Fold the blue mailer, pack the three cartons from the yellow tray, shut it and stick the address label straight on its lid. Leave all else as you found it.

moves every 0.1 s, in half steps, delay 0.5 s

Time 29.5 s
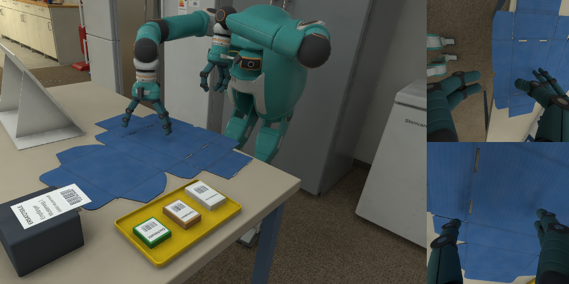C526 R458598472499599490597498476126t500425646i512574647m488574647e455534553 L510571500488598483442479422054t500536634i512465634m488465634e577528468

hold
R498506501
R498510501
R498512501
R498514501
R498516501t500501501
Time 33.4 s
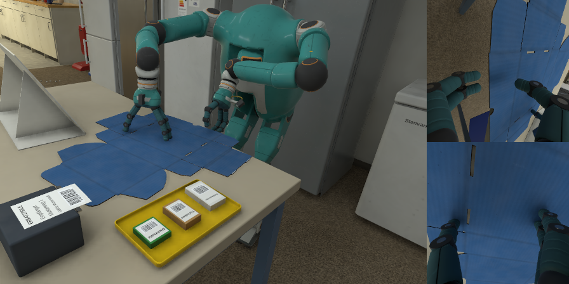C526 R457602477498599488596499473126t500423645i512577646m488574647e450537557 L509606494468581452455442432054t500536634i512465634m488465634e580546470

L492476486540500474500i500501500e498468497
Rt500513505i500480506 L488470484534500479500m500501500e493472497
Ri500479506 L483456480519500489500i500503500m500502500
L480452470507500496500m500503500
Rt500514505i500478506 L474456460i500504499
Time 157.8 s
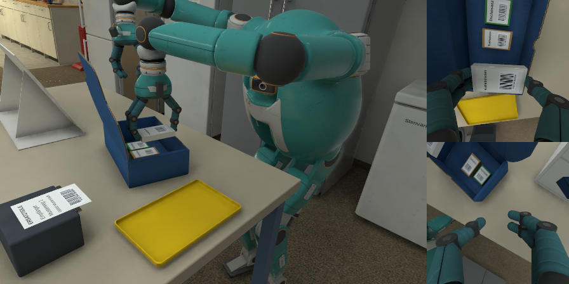C526 R442558491508596473404514522029t500474644i512521645m488521645e459512578 L472580430501600500586499551085t500553645i512451646m488450646e535524390

Rt500499500 L500538500
L503532501500502500500
L500514500
hold
hold
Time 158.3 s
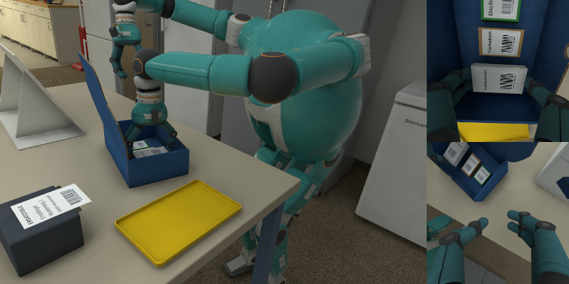C526 R442558491508596473404514522034t500474646i512525647m488525647e459512578 L470597429500600500587500550085t500553645i512451646m488450646e534531391

Lt500494500i500505500m500504500
Lt500498500i500502500m500501500
Lt500501500i500499500m500499500
Lt500502500i500498500m500498500
Lt500503500i500497500m500497500
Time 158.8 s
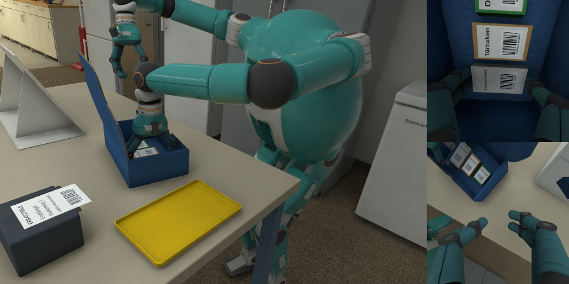C526 R442558491508596473404515522035t500473645i512526647m488526647e459512578 L470602429500600500587500550088t500554645i512449646m488449646e534534391

Lt500504500i500496500m500496500
Lt500504500i500494500m500495500
Lt500501500i500494500
Li500497500
hold
Li500501500
hold
L500494500
L500466500
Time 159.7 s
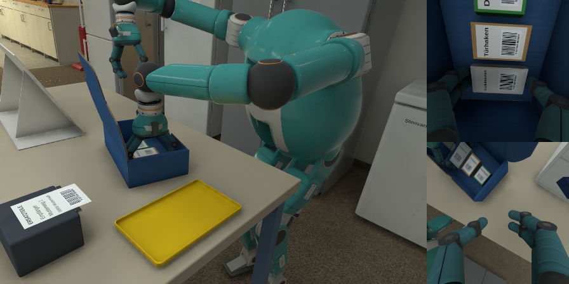C526 R442558491508596473404514522035t500473645i512526647m488526647e459512578 L470602429500600500587500549097t500558645i512443646m488444646e534534391

L500438500
L500424500
L503422498t500496500i500505500m500505500
L513420487503498501500t500488500i500513500m500513500
L527420475505494501500i500513500m500513500
L538432451512488504500t500491500i500513500m500513500
L547446430520484506500i500512500m500513500
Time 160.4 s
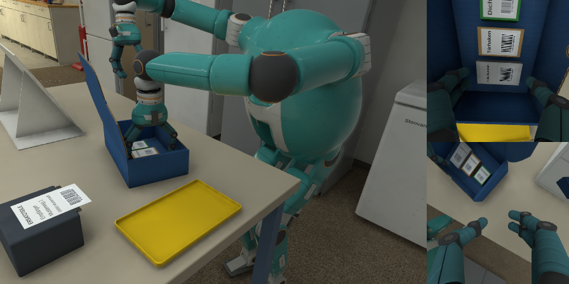C526 R442558491508596473404514522035t500473645i512526647m488526647e459512578 L470591429500600500587500549097t500558645i512443646m488444646e535528390

L549454419524482509500t500496500i500512500m500512500
R497498495498498501500 L549454422524482509500t500494500i500512500m500512500
R474490480488484500500 L545454424522484510500t500491500i500510500m500505500
R451480464476472498500 L536454424522484510500t500488500i500505500m500505500
R439478457471466499500 L513458429525486511500t500488500i500503500m500504500
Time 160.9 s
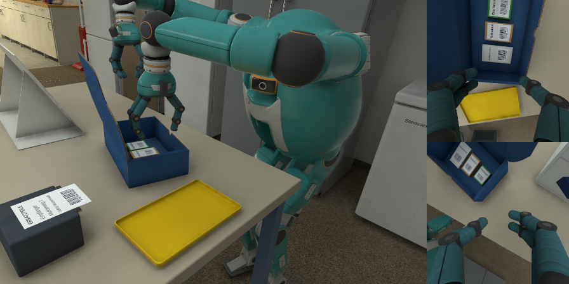C526 R442558491508596473404515522035t500473645i512526647m488526647e459512578 L478571419496599509583498556068t500545645i512460646m488461646e548520380

R438478455472464500500 L487460436526490512500t500497500i500503500
R438476455472464500500 L457464444528494516500t500488497i500513497m500513497e494504501
R439478457471466499500 L433468451527496518500t500498500i500501500m500501500
R443484455477474500500 L424474459524498516500t500488497i500507498m500507498
R445490456484482500500 L427482467517500513500t500502502i500494502m500495502
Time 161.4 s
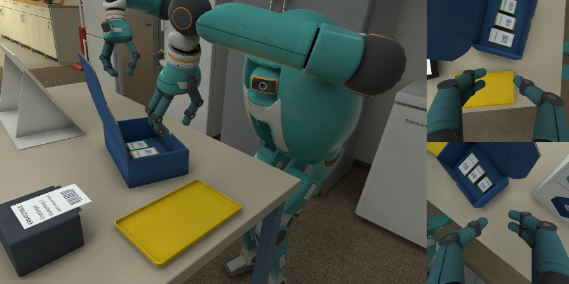C526 R431554483516590459401517498035t500473645i512526647m488526647e457515574 L487557396481593532573491568041t500531645i512473646m488473646e570518370

R452498459491490501500 L432494473509500507500i500495501
R458504462 L441502479t500505502
R475504478 L464504491
R491500493 Lm500499500
hold
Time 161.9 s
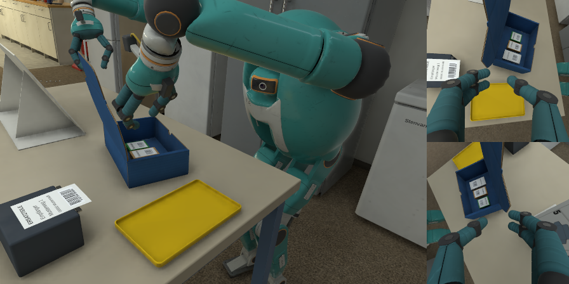C526 R417549472528580448405515472035t500473645i512526647m488526647e452520554 L471550386469581550573487567026t500522644i512479645m488479645e559521373

L502500499
hold
hold
R518526487501502502500t500504500i500496500m500496500 L495526522t500495500i500504500m500505500
R536550474501504502500t500505500i500495500m500495500 L488550542501502502500i500505500
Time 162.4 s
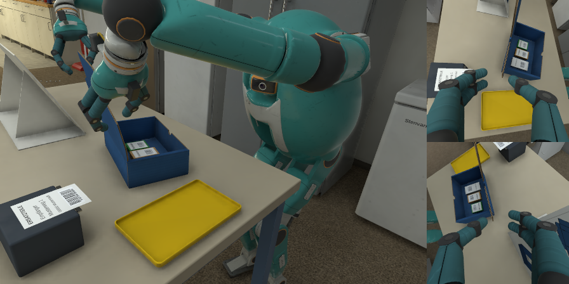C526 R412549467528580447406514470035t500473645i512526647m488526647e452519543 L463550383469580551573486567036t500527646i512474646m488474647e549520379

R536552474500504500500t500505500i500495500m500495500 L490552541t500495500m500506500
R524536478t500505500i500495500m500495500 L492536530t500495500i500505500m500506500
R513520487t500505500i500495500m500495500 L497520518t500495500i500505500m500506500
Rt500505500i500495500m500495500 Lt500495500i500505500m500506500
Rt500505500i500495500m500495500 L500502500t500495500i500505500m500506500
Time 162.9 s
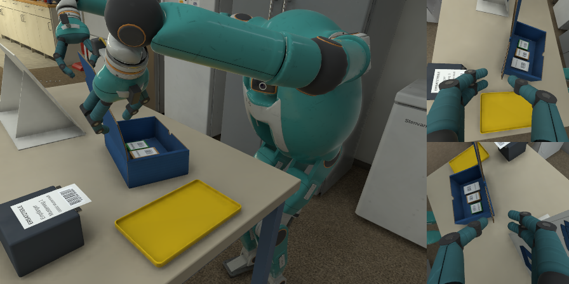C526 R416555464527581447405513472030t500476645i512523647m488523647e452523547 L461556388469580551574487566030t500524646i512477646m488477647e550524378

Rt500505500i500495500m500495500 Lt500495500i500505500m500506500
Rt500505500i500495500m500495500 Lt500495500i500505500m500506500
Rt500505500i500495500m500495500 Lt500495500i500505500m500506500
Rt500505500i500495500m500495500 Lt500495500i500505500m500506500
Rt500505500i500495500m500495500 Lt500495500i500505500m500505500
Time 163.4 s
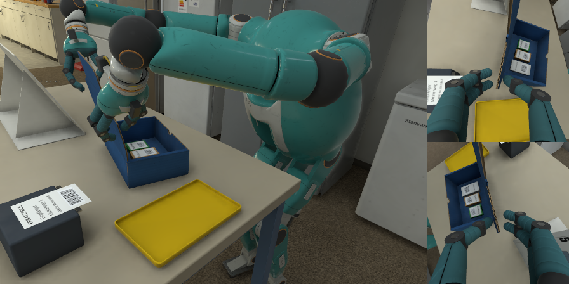C526 R419560461526580447405513473015t500484645i512516647m488516647e452526548 L460561392468580551574487566015t500516646i512483646m488486647e551527377

Rt500501500i500495500m500495500 Lt500500499i500505500m500501499
Rt500501500i500497500m500498500 Lt500500499i500505500
Rt500506497i500497498m500495497 L500500500t500495498i500502499m500506498
R501500502500502500500t500511495i500494497m500492496 L501500502499496498500t500489496i500504497m500509497
R508498502504514500500t500514493i500492496m500490495e500488519 L506496506498484497500t500485494i500507496m500512495
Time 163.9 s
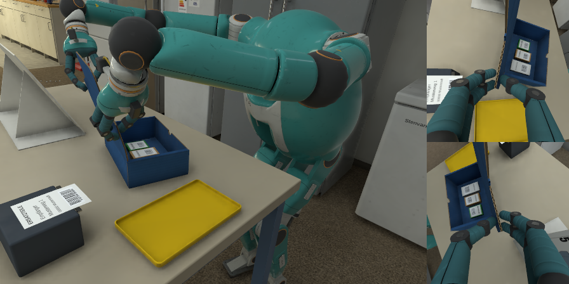C526 R419560461527580447405513473002t500490646i512509647m488510647e452526548 L460561392468580551574487566002t500510646i512491647m488492648e551527377

R514496503509526499500 L512494512496472493500i500508496m500513495
R521494504511532498500m500489495 L516492516497466490500
R523496503509534499500 L515494517497464490500m500513494
R522496501508534498500 L511494519498464492500m500514493
R523496500508534498500 L511494522499464494500e523474491
